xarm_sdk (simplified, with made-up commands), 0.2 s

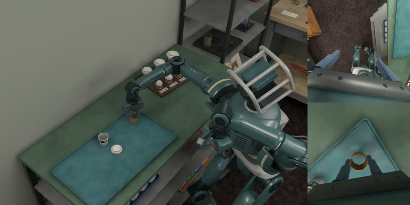R 416 -481 51, 0 0 -100, -100 3 0, 48. L 377 176 428, 0 0 -100, 0 -100 0, 110. Base. Camera 952 791 1422, -34 -65 -67, -90 44 2
right.set_servo_cartesian([416.2, -480.7, 51.2, 180.0, -0.1, -91.5])
right.set_gripper_position(372)
left.set_servo_cartesian([377.3, 175.8, 428.2, 180.0, -0.1, 0.0])
left.set_gripper_position(850)
base.move(0.0, 0.0, 0.0)

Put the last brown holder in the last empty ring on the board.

right.set_servo_cartesian([416.2, -480.7, 53.2, 179.9, -0.1, -91.4])
right.set_gripper_position(370)
left.set_servo_cartesian([377.5, 175.8, 428.2, 180.0, -0.1, 0.0])
base.move(0.1, 0.0, 0.0)
